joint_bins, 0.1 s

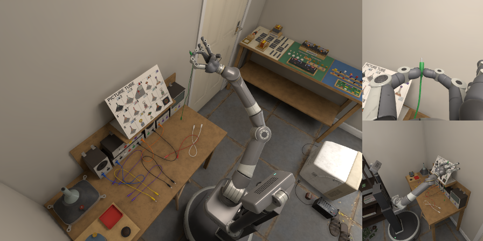R joints 84 57 113 63 -15 36 23, 696 -302 679, 91 33 25, 30 -94 14, 4, tips 0 -16 158, 30 126 156, 0 10 161, -30 126 155. Torso joints 531. Camera 117 593 1460, 33 -49 -81, -77 -63 7

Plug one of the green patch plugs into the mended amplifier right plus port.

123 128 125 121 127 131 125 0 128 128 128 128 128 128 128 128 128 128 128 128 128
